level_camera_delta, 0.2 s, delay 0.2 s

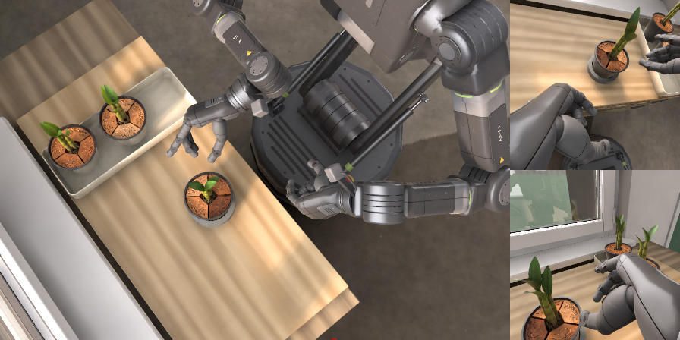R -121 1089 359, -24 73 -65, -97 -22 11, 45, tips 16 17 124, 21 102 125, 4 51 126, -12 51 122, -28 68 109. L 94 1094 317, -22 61 76, 69 -46 56, 26, tips 15 -18 124, 15 -76 126, 7 -43 74, -10 -41 67, -21 -39 59. Base. Camera 1239, 0 96 29, 100 0 0

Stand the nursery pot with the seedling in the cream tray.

R500500500500500500491t500510500i500502500m500500500l500490500 L500500500500500500501t500500500m500499499r500500500l500500500 B500500500
